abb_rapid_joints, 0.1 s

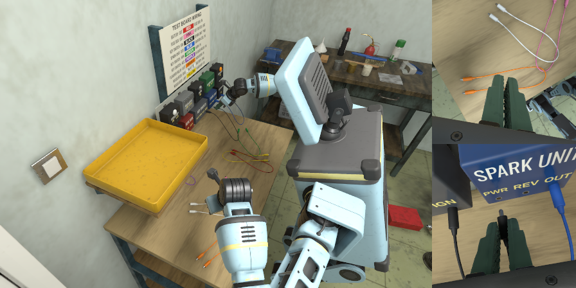R joints 117 52 -96 81 71 -52 35, 699 -373 169, 63 1 -77, 3 -100 1, 11. L joints 118 87 -64 140 -74 83 -164, 352 299 276, 34 -28 -90, -64 -77 0, 4. Torso joints 427. Base. Camera 143 738 981, 34 -67 -66, -89 -46 1
T_ROB_R: MoveAbsJ [117.4,52.5,-96.2,81.5,70.6,-52.4,35.1], vmax, fine, tool0;
T_ROB_R: g_MoveTo 10.6;
T_ROB_L: MoveAbsJ [118.2,87.4,-64.4,140.1,-74.1,82.9,-164.1], vmax, fine, tool0;
T_ROB_L: g_MoveTo 3.6;
Set_torso [426.6];
Set_base [0.0,0.0,0.0];

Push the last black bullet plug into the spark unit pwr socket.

T_ROB_R: MoveAbsJ [117.0,50.7,-95.7,78.1,71.6,-52.0,33.2], vmax, fine, tool0;
T_ROB_R: g_MoveTo 0.0;
T_ROB_L: g_MoveTo 6.8;
Set_base [0.1,0.0,0.0];
